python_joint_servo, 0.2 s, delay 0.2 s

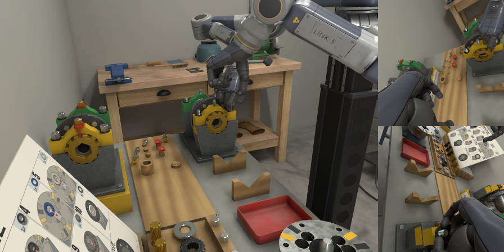R joints 44 87 -107 137 40 -60 51, 322 -54 150, 12 -7 -99, 60 80 1, 10, tips 17 29 107, 18 63 108, 7 45 64, -10 42 57, -22 41 52. L joints 63 80 -62 104 100 -85 -20, 439 201 289, 0 0 -100, -50 87 0, 27, tips 15 -17 124, 15 -76 125, 6 -43 74, -10 -40 66, -22 -39 60. Torso joints 638. Base. Camera 720 835 505, -25 -89 -39, -96 29 -5
right.servo_j([0.773, 1.518, -1.873, 2.395, 0.704, -1.043, 0.899])
right.gripper.move(0.010)
right.move_thumb(0.017, 0.029, 0.107)
right.move_index(0.018, 0.063, 0.108)
right.move_middle(0.007, 0.045, 0.064)
right.move_ring(-0.010, 0.042, 0.057)
right.move_little(-0.022, 0.041, 0.052)
left.servo_j([1.100, 1.396, -1.081, 1.813, 1.739, -1.478, -0.344])
left.gripper.move(0.027)
left.move_thumb(0.015, -0.017, 0.124)
left.move_index(0.015, -0.076, 0.125)
left.move_middle(0.006, -0.043, 0.074)
left.move_ring(-0.010, -0.040, 0.066)
left.move_little(-0.022, -0.039, 0.060)
torso.move(0.638)
base.move(0.000, 0.000, 0.000)

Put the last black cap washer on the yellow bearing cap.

right.servo_j([0.773, 1.518, -1.872, 2.395, 0.705, -1.043, 0.899])
right.gripper.move(0.008)
right.move_thumb(0.017, 0.030, 0.106)
right.move_index(0.018, 0.061, 0.108)
right.move_ring(-0.010, 0.041, 0.058)
left.move_ring(-0.009, -0.040, 0.066)
left.move_little(-0.021, -0.039, 0.059)
